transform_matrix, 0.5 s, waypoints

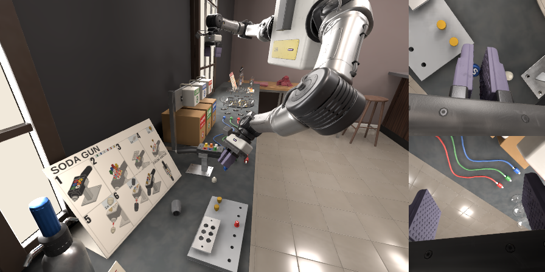R 326 -402 510, 4 3 -100, 47 -88 -1, 94. L 370 247 167, 62 24 -75, 36 -93 0, 12. Base. Camera 517 824 549, -11 -90 -42, -99 11 1
right matrix: 0.882 0.470 0.041 0.326 0.469 -0.882 0.032 -0.402 0.051 -0.009 -0.999 0.510; gripper: 0.094
left matrix: 0.695 0.358 0.623 0.370 0.269 -0.934 0.237 0.247 0.667 0.003 -0.745 0.167; gripper: 0.012
base: 0.000 0.000 0.000

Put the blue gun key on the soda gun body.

left matrix: 0.683 0.382 0.623 0.400 0.286 -0.924 0.254 0.120 0.672 0.005 -0.740 0.206; gripper: 0.008
